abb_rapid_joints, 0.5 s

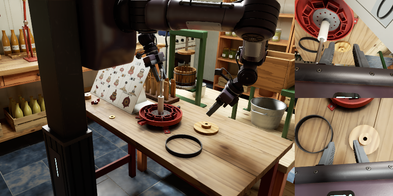R joints 93 76 -122 100 -57 30 8, 371 -312 131, -15 54 -83, 97 26 0, 39. L joints 92 37 -106 115 -49 -1 77, 412 -2 197, 5 -45 -89, 100 4 3, 39. Torso joints 822. Base. Camera -486 -757 564, 67 64 -38, 69 -73 1
T_ROB_R: MoveAbsJ [93.4,76.4,-121.7,99.5,-57.3,29.7,8.1], vmax, fine, tool0;
T_ROB_R: g_MoveTo 39.5;
T_ROB_L: MoveAbsJ [91.6,37.3,-106.1,114.8,-49.0,-1.4,77.2], vmax, fine, tool0;
T_ROB_L: g_MoveTo 39.3;
Set_torso [821.6];
Set_base [0.0,0.0,0.0];

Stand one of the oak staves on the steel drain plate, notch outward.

T_ROB_R: MoveAbsJ [93.5,76.7,-121.7,100.0,-57.4,29.5,8.2], vmax, fine, tool0;
T_ROB_L: MoveAbsJ [97.3,18.0,-113.5,83.4,-64.5,10.6,63.4], vmax, fine, tool0;
T_ROB_L: g_MoveTo 34.3;
Set_base [-0.1,0.1,0.0];
